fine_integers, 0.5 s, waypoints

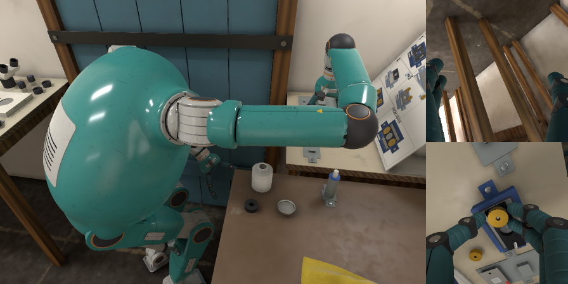R 547 -243 807, 1 1 -100, -36 93 1, 27, tips 0 -23 146, 12 21 147, -12 21 147. L 310 -29 457, 32 -62 -72, 92 2 40, 126, tips 0 75 145, 12 -74 147, -12 -74 147. Base. Camera -152 -727 1353, 39 67 -63, 84 -53 -5
54683,-24297,80650,-5798,30794,154,2688,0,-2287,14591,1152,2093,14705,-1152,2129,14686,30979,-2910,45739,17909,15771,-2318,12610,0,7511,14546,1151,-7404,14656,-1152,-7405,14655,0,0,0

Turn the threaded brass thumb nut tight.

54788,-24203,80667,-21094,23138,22,2718,0,-2325,14588,1152,2023,14689,-1152,2076,14674,30976,-2919,45748,17904,15769,-2322,12610,0,7516,14544,1152,-7410,14652,-1152,-7410,14652,3,0,0
